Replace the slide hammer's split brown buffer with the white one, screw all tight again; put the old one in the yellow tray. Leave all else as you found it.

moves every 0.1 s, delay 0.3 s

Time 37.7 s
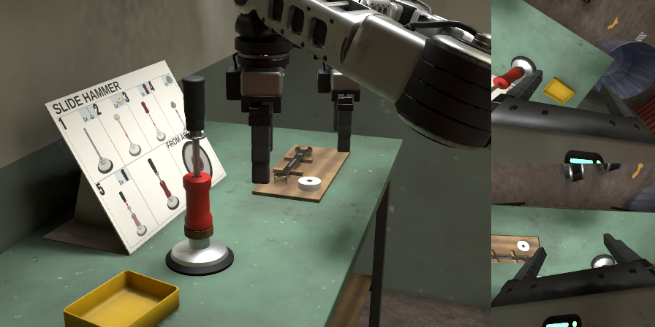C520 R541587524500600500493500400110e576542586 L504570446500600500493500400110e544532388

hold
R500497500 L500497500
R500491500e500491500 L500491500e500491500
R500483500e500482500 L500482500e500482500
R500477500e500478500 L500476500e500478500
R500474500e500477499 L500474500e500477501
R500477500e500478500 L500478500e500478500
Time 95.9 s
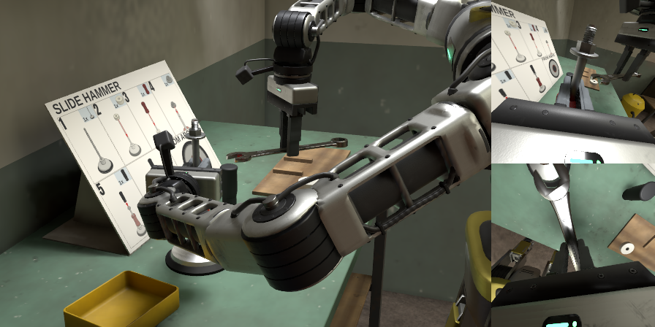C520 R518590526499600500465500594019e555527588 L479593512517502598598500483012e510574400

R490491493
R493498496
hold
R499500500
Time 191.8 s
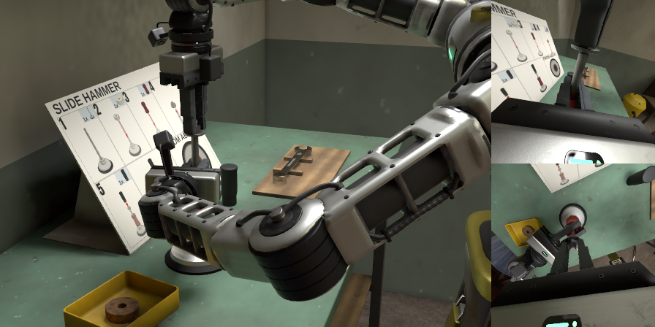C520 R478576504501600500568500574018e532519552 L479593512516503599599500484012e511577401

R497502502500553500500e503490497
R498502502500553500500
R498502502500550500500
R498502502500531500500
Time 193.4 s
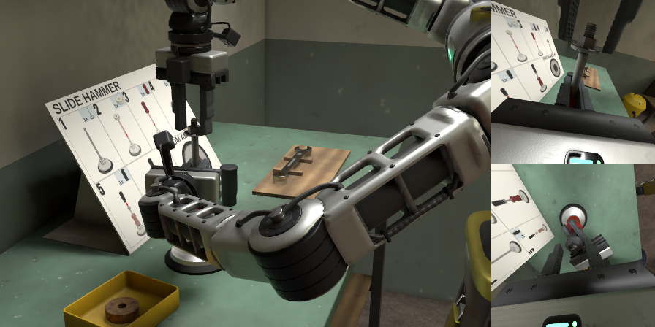C520 R477576505500600500584500447041e533514550 L479593512516503599599500484012e511577401

R499501501501447500500
R499501500500447500500
R499501500500448500500
R498501501500448500500
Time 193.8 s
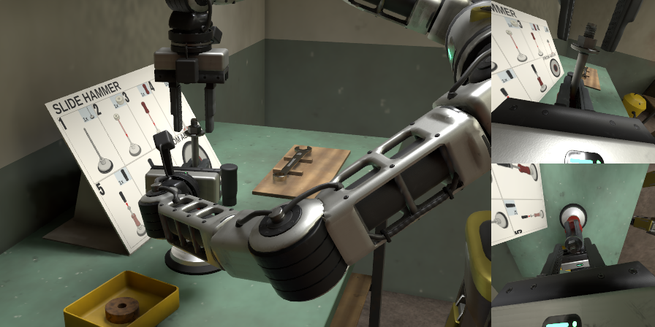C520 R477576505500600500600500506041e532516551 L479593512516503599599500484012e511577401

R499501500500447500500
R499501500500448500500
R499501501500448500500
R498501501500447500500
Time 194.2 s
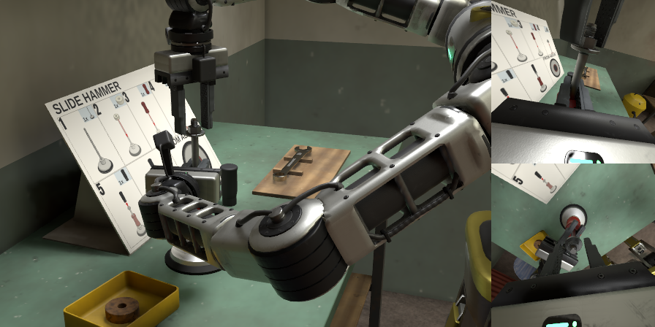C520 R477576505500600500564500577041e532520552 L479593512516503599599500484012e511577401

R498501500500447500500
R499501500500448500500
R499501501500448500500
R499501501500448500500
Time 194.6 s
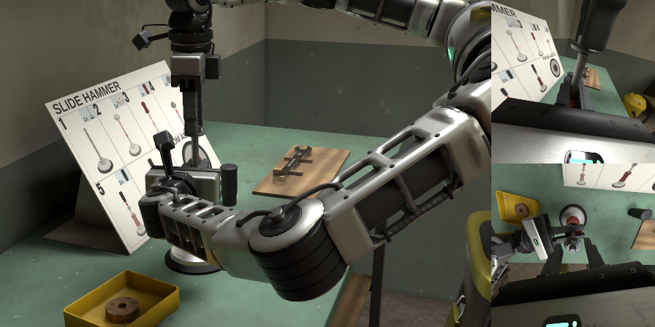C520 R477576505500600500499500600041e531522553 L479593512516503599599500484012e511577401

R499501500500447500500
R498501501500447500500
R498501501500448500500e500501500
R499501500500448500500
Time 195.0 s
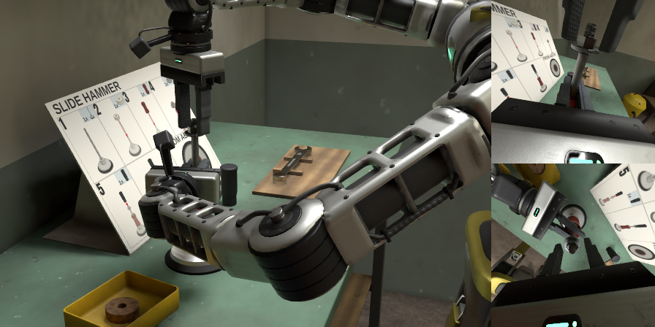C520 R477576505500600500421500561041e530525553 L479593512516503599599500484012e511577401

R499501500500447500500
R499501501500447500500
R499501501500448500500
R499501500500448500500
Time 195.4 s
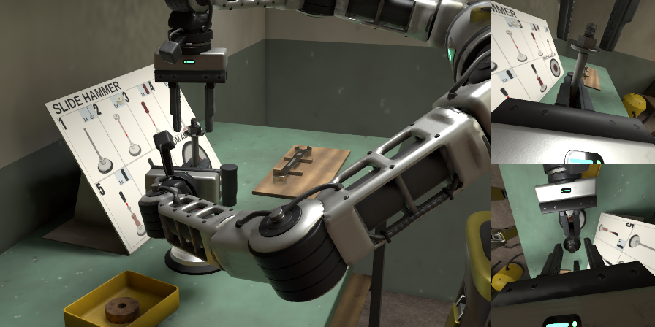C520 R477576505500600500401500485041e530526553 L479593512516503599599500484012e511577401

R499501500500448500500
R498501500501447500500
R498501500501451500500
R499501500500470499500
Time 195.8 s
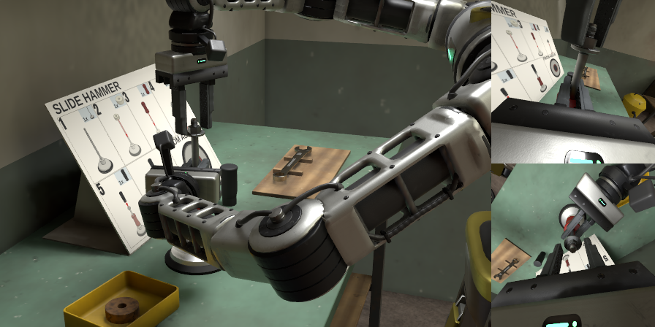C520 R477576505499600500442499419041e530527554 L479593512516503599599500484012e511577401

R499501501500490499500
hold
R499501501500500500500
hold
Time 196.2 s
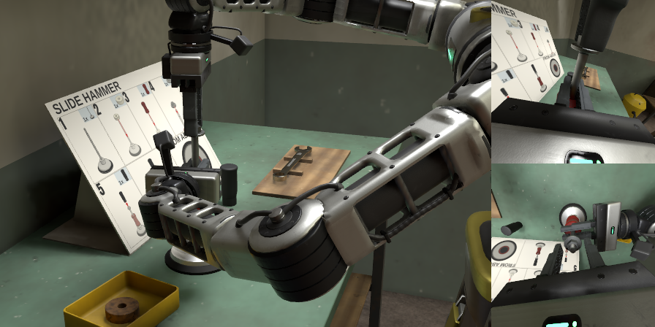C520 R477576505500600500495500400041e530528553 L479593512516503599599500484012e511577401

R498500501500500500467
hold
R499501500
hold
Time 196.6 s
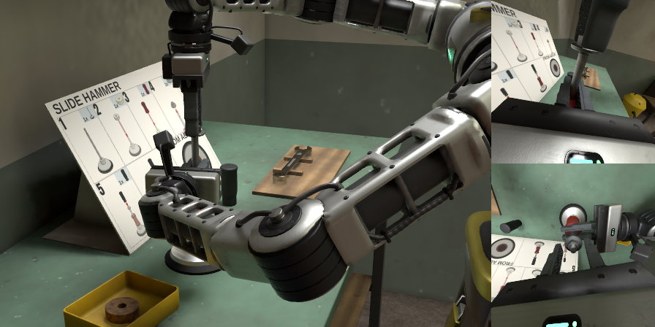C520 R477576505500600500496500400040e530528553 L479593512516503599599500484012e511577401

R499501501500504500500
R499502501500523500500
R499502501500542500500
R499502501500551500500
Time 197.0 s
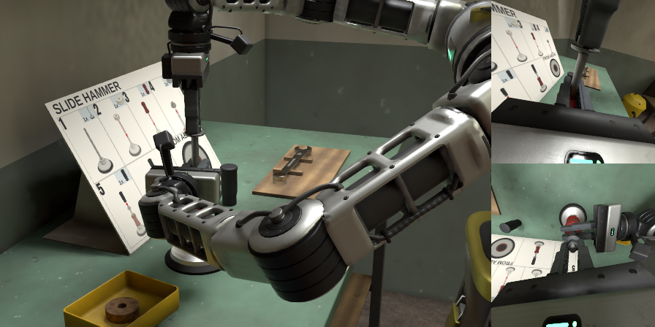C520 R477576505500600500495500400018e530528553 L479593512516503599599500484012e511577401

R499502500500552500500e501495500
R499502500500552500500
R499502500500552500500
R499502500500553500500
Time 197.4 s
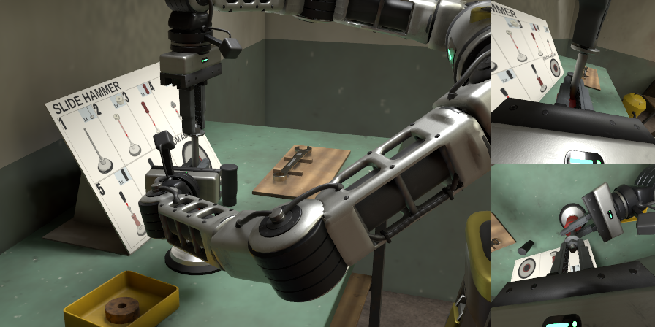C520 R477576505500600500445500417018e530528553 L479593512516503599599500484012e511577401

R498502500500553500500
R498502500500552500500
R498502500500552500500
R498502500500553500500e501494499
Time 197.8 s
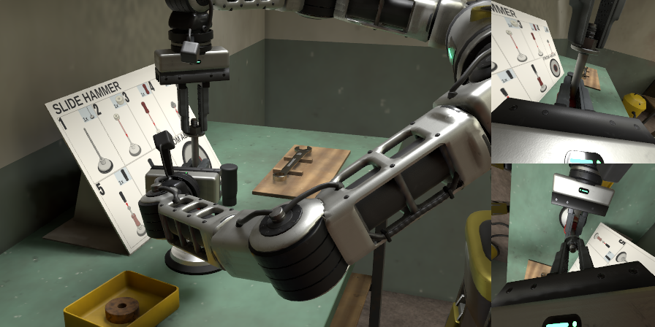C520 R478576505500600501400500492018e530526553 L479593512516503599599500484012e512577401

R497502500500553500500
R497502500500552500500
R497502500500553501500
R497502500500553501500
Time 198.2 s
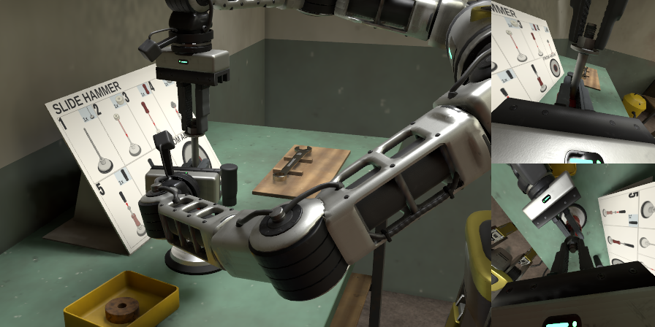C520 R478576505501600500425500566018e531523553 L479593512516503599599500484012e512577401

R496502500500552500500
R496502501500552500500
R496502501500553501500e502492499
R496502501500553501500
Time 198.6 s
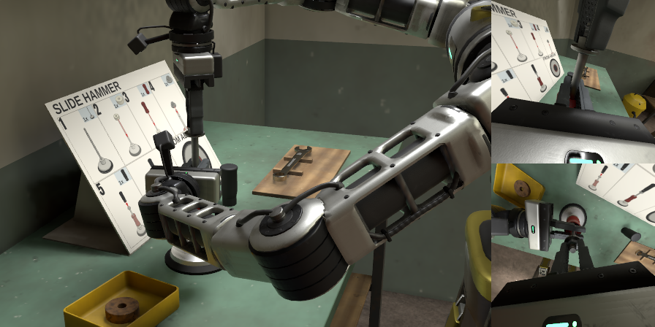C520 R478576505500600500485500599018e531522553 L479593512516503599599500484012e511577401

R496502501500553501500
R497502502500553500500
R497502502500553500500
R497502502501553500500
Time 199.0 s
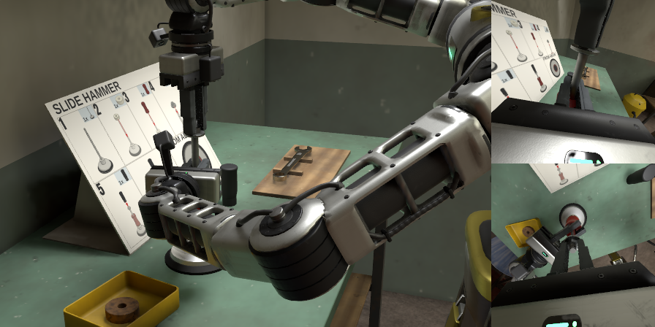C520 R478576504501600500561500579018e531519552 L479593512516503599599500484012e511577401

R497502502501552500500
R497502502500552500500
R498502502500549500500
R498502502501531500500
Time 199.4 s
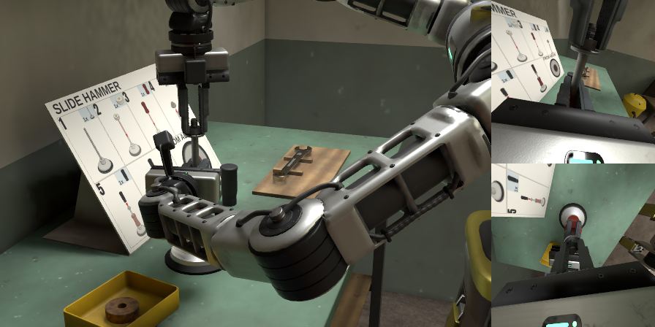C520 R478576504500600500600500501018e532516551 L479593512516503599599500484012e511577401

hold
hold
R498502502500500500500
R498502502500500500523
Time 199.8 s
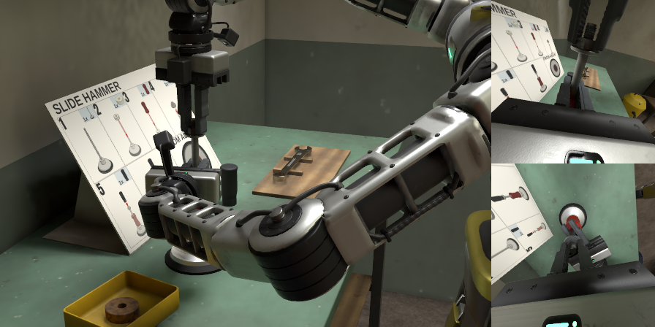C520 R477576504500600500585500447018e533515550 L479593512516503599599500484012e511577401

hold
hold
hold
R499501500500496500500
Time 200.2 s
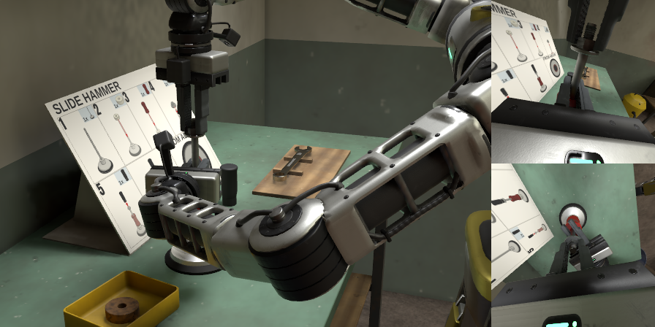C520 R477577505500600500584500446036e533515550 L479593512516503599599500484012e511577401

R499501500500477500500
R499500501500458500500
R499500501500449500500
R499500500500448500500
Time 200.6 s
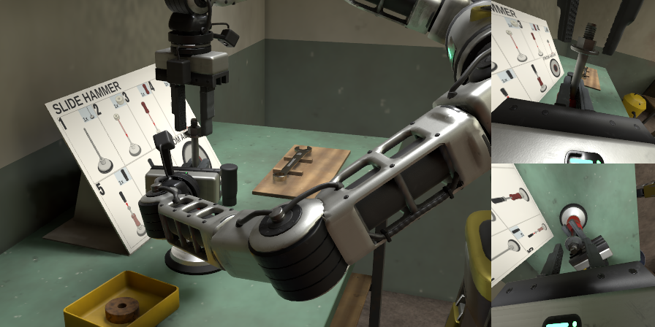C520 R477577505500600500588500453041e533515550 L479593512516503599599500484012e512577401

R499501500500448500500
R498501500500447500500
R499501500500447500500
R499501500500448500500
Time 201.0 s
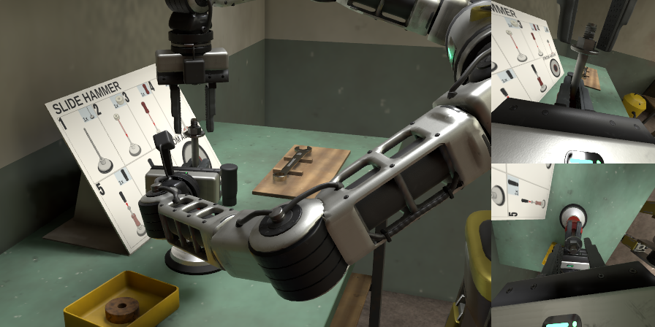C520 R477576505500600500596500527041e532518552 L479593512516503599599500484012e512577401

R499501501500448500500e499503500
R499501501500447500500
R499500500500447500500
R499501501500448500500
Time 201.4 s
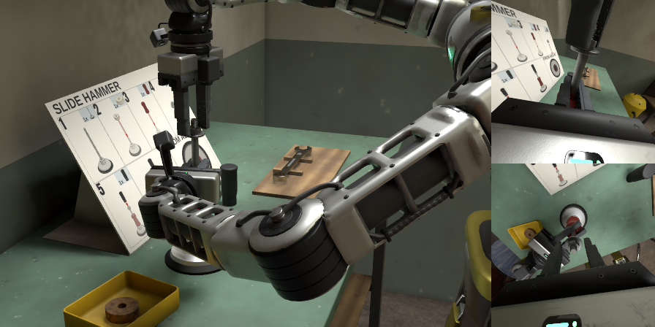C520 R477577505500600500538500592041e531521552 L479593512516503599599500484012e512577401

R498501501500448500500
R499501500500448500500
R499501500500447500500
R498501501500447500500
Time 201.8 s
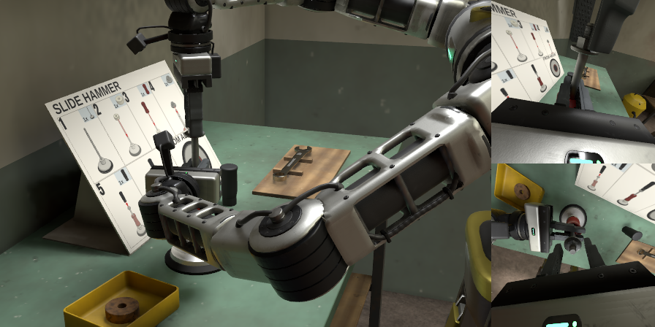C520 R477576505500600500469500595041e531522553 L479593512516503599599500484012e511577401

R498501501500448500500
R499501501500448500500
R499501500500447500500
R499501500500447500500
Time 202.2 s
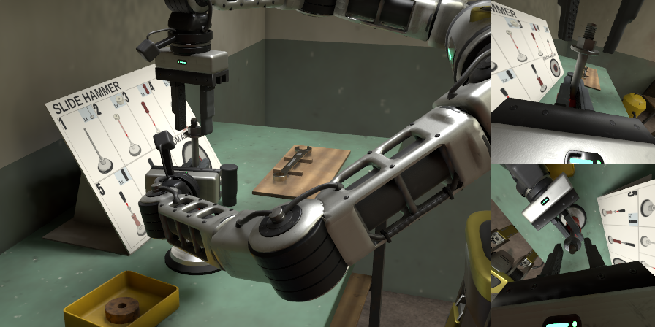C520 R477576505500600500406500534041e530525553 L479593512516503599599500484012e511577401

R499501500500448500500
R499501501500448500500
R499501501500448500500e500501501
R499501500500447500500
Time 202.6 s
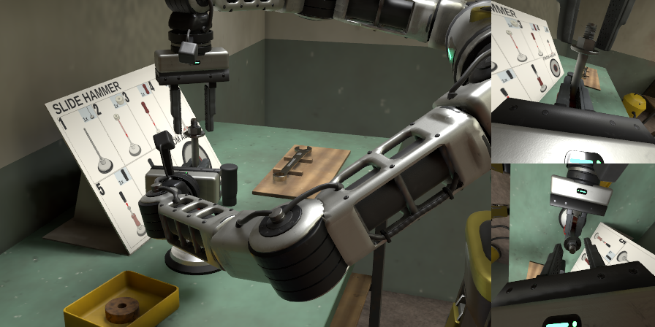C520 R477576505500600500410500456041e530527554 L479593512516503599599500484012e511577401

R498501500500447500500
R498501500500451499500
R499501500501470500500
R499501500500490500500
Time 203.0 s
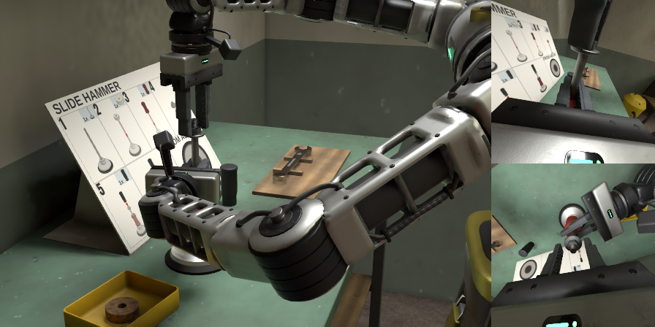C520 R477576505499600500460500408041e530528554 L479593512516503599599500484012e512577401

hold
hold
R499501501500500500467
hold
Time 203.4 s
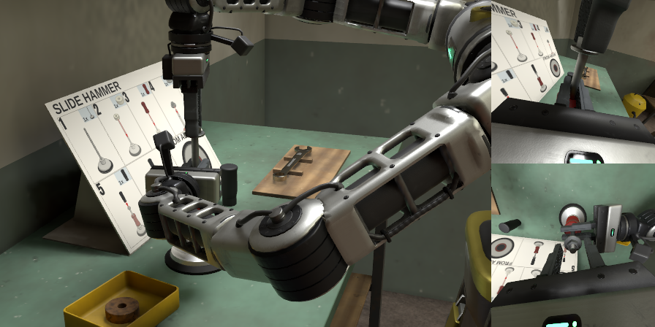C520 R477576505500600500496500400041e530528554 L479593512516503599599500484012e512577401

hold
hold
R499501501500504500500
R499501501500523500500
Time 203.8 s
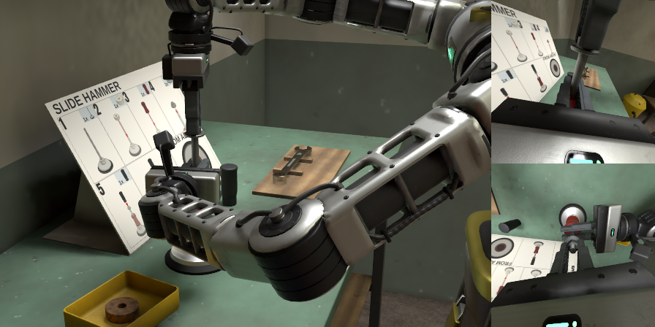C520 R477576505500600500496500400018e530529554 L479593512516503599599500484012e512577401

R499502501500542500500
R499502501500551500500
R499502501500552499500
R499502500500552499500e501493498
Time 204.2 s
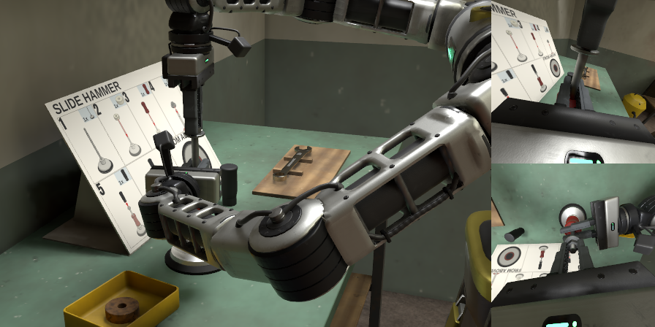C520 R477576505499600500472500404018e530528554 L479593512516503599599500484012e511577401

R498502500500553500500
R498502500500553500500
R498502500500552500500
R498502500500552500500
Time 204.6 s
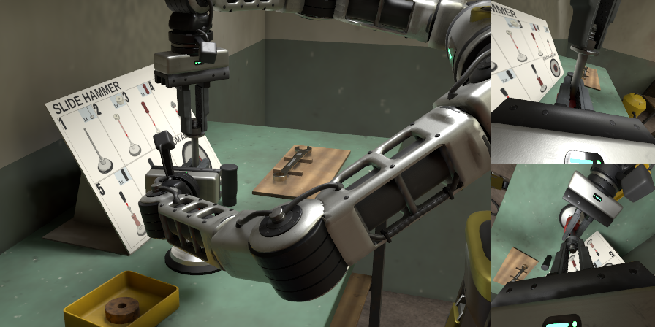C520 R477577505500600500412500453018e530526553 L479593512516503599599500484012e511577401

R498502500500553500500
R498502500500553500500
R497502500500552500500
R497502500500552500500
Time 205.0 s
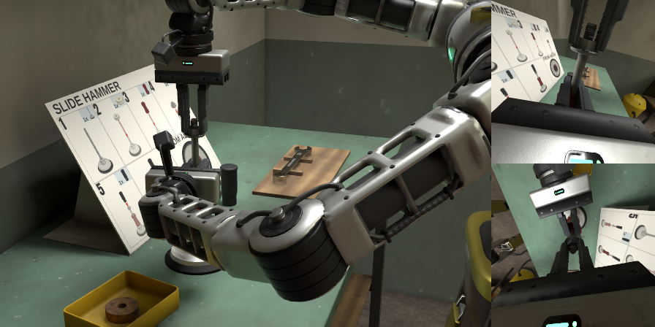C520 R478577505500600500405500531018e531525553 L479593512516503599599500484012e511577401

R497502500500553500500
R497502500500553500500
R497502500500553500500
R497502501500552500500
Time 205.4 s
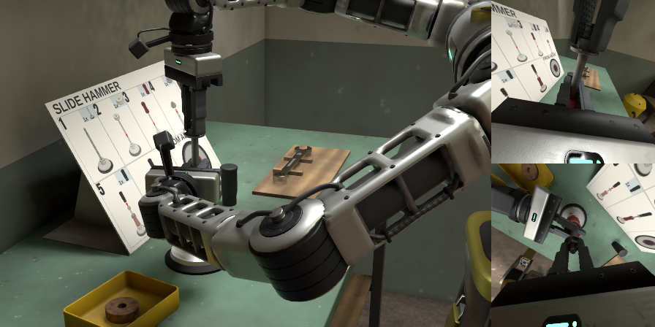C520 R478577505500600500456500590018e531523553 L479593512516503599599500484012e511577401

R497502501500552500500
R497502501500553500500
R497502501500553500500e502492498
R497502501500553500500
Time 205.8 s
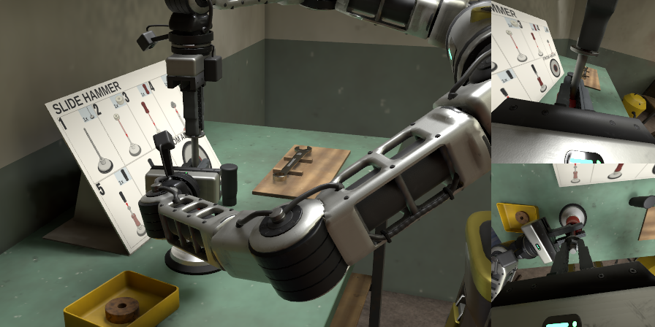C520 R478577504501600500534500594018e531522552 L479593512516503599599500484012e511577401

R497502501500553500500
R497502502500552500500
R497502502500552500500
R498502502500553500500
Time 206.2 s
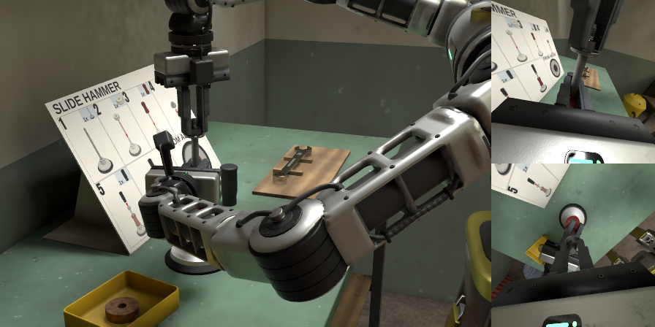C520 R478577504500600500595500531018e532518551 L479593512516503599599500484012e511577401

R498502502500549500500
R498502502500530500500
R498502502500511500500
hold
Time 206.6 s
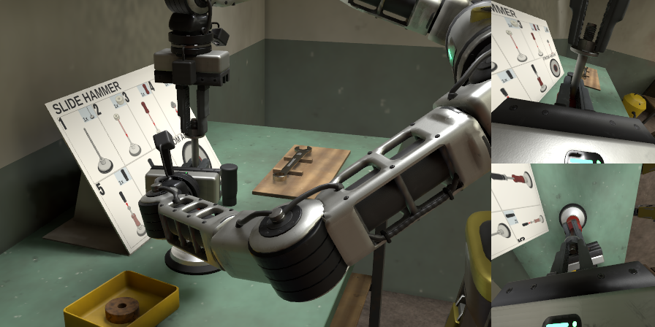C520 R478577504500600500593500463018e532516551 L479593512516503599599500484012e511577401

hold
R498502502500499500523
hold
hold
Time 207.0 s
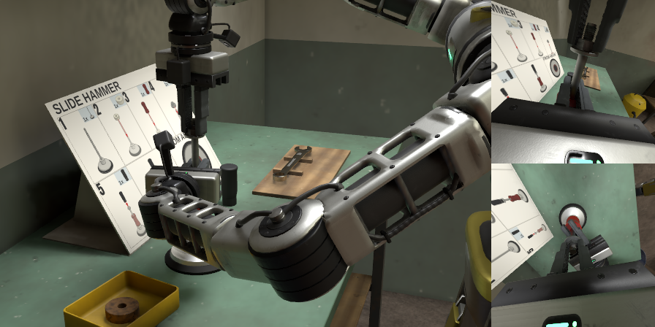C520 R477577504500600499584500447018e533515550 L479593512516503599599500484012e511577401

hold
R499501500500496500500
R499500500500479500500
R499500500500460500500
